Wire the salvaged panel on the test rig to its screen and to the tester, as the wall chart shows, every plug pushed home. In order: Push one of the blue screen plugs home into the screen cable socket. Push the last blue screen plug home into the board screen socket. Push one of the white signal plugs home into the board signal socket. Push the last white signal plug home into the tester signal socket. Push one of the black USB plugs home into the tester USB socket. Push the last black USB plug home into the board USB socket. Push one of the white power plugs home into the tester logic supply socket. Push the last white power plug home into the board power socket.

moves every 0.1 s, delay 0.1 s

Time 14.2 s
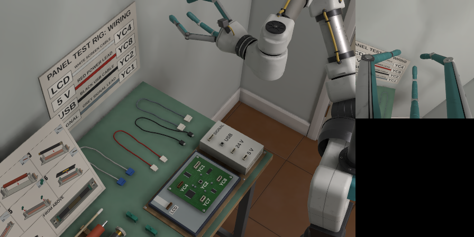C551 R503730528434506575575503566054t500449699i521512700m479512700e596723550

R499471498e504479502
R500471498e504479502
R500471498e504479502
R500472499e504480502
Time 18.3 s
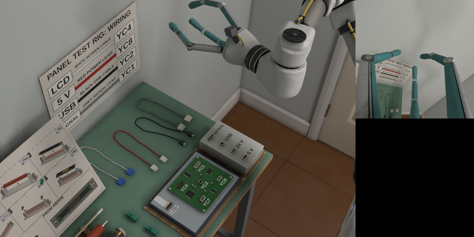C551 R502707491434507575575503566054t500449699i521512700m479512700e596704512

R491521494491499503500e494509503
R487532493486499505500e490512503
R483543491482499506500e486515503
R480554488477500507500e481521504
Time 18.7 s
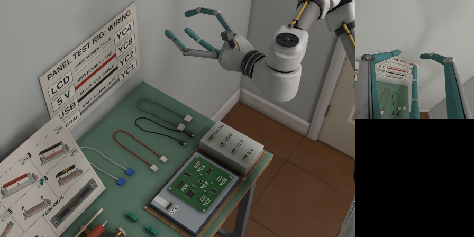C551 R499716490433513573574515565054t500449699i521512700m479512700e592707513

R479565485473501508500e478525504
R480574482469502509500e476529503
R482581479465504510500e475532503
R486586476463506510500e475535503
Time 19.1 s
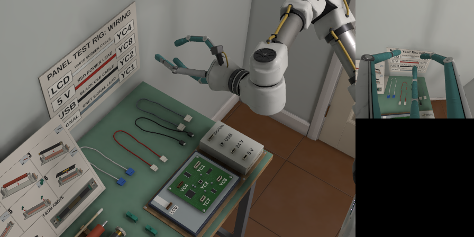C551 R492739485432528567572542555054t500449699i521512700m479512700e584715513

R490590473461509509500e474538502
R494592471460511508500e475540501
R499592469460514507500e476542501
R504589468461516506500e478543500
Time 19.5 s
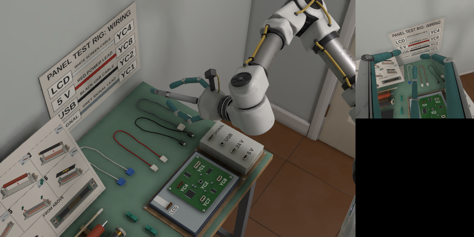C551 R489769476435548558571566524054t500449699i521512700m479512700e575726513

R509585467463517505500e480542498
R512578467466518504500e484541500
R515571469469518503500e487538499
R516562471472517501500e489532499
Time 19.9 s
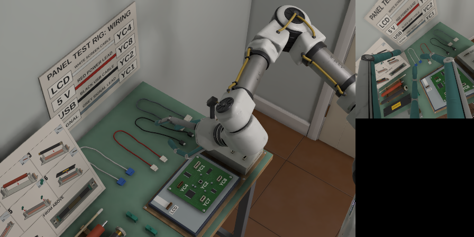C551 R492796466441565548567572485054t500449699i521512700m479512700e568739512

R516553474477516500500e491529498
R515542478481514500500e494524499
R512532482486511500500e496519500
R509521487490507500500
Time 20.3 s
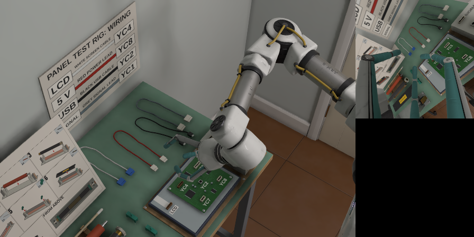C551 R497812458448575541562567458054t500449699i521512700m479512700e565747511

hold
hold
R501501498
hold
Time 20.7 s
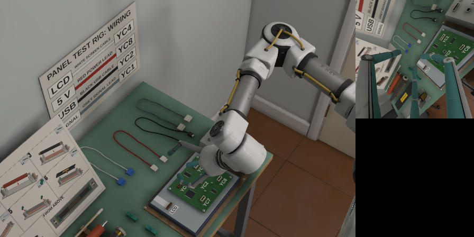C551 R498815457449577539561564453054t500449699i521512700m479512700e565749511

hold
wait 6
R490502503498500497500
R478507509496500494500
R461513518493500490500
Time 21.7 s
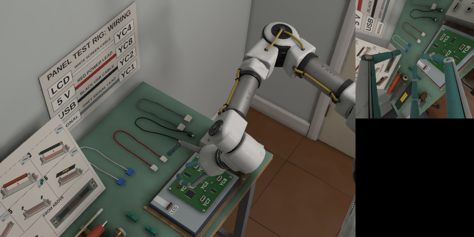C551 R496816457451578538562562452054t500449699i521512700m479512700e565749511

R447518525491499487500
R438521530489499485500
R434523532488498484500
R433523532487498484500
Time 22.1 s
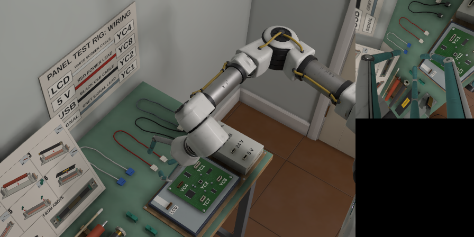C551 R479823466464589529571546447054t500449699i521512700m479512700e565754511

R433524532487498484500
R436525530488498485500
R440528528489498486500
R450531523491499489500
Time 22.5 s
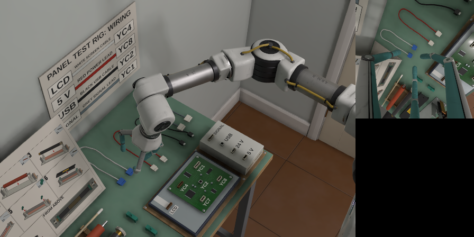C551 R460831476481597515578525443054t500449699i521512700m479512700e555760501

R460534518493499491500
R472531513495499494500
R481526508497499496500
R489516505
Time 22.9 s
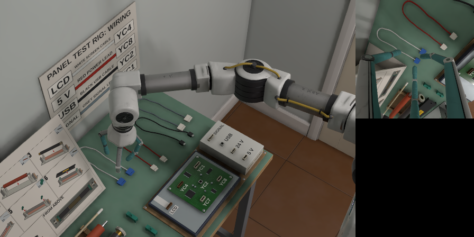C551 R450842481490599507581513442054t500449699i521512700m479512700e546765489

hold
hold
hold
R500499498
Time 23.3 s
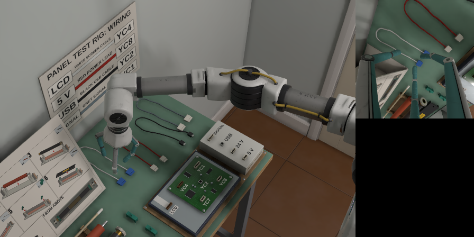C551 R448844482490599507581512442054t500449699i521512700m479512700e545766486

hold
hold
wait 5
R501503496
R500509493
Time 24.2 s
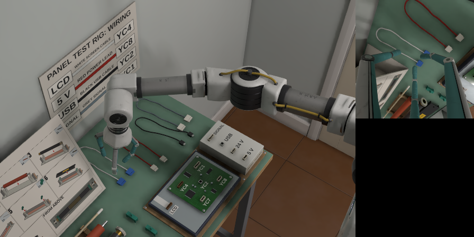C551 R448844482490599507581512442054t500449699i521512700m479512700e544766486

R499517488
R498522485500499500500
R498524485
R499523487
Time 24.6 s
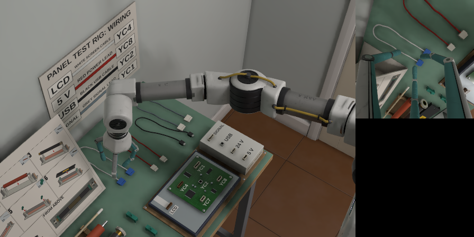C551 R447849478490599507581512443054t500449699i521512700m479512700e543769483

R500519490
R500515495
R501511497
R501508498
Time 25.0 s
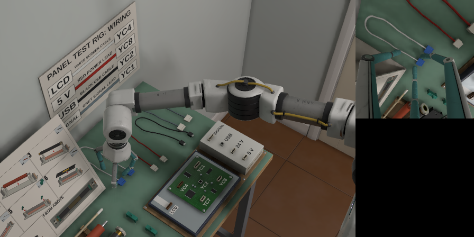C551 R447856476490599507581512443054t500449699i521512700m479512700e543772481

hold
hold
hold
R501500499i499501500
